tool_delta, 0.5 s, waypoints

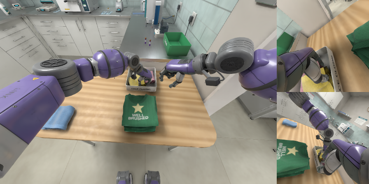R 129 302 296, -13 98 11, -76 -17 63, 20, tips 15 23 125, 15 71 125, 6 43 74, -10 40 66. L 38 466 442, -14 99 10, -96 -11 -26, 21, tips 15 -22 124, 15 -72 126, 6 -44 74, -10 -40 66. Base. Head 0 52. Camera 1310, 0 78 62, 100 0 0

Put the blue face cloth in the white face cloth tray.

R500500500t500500500i500500500m500500500r500499500 L496506455500500500501t500500500i500500500m500501499r500500499 B500500500
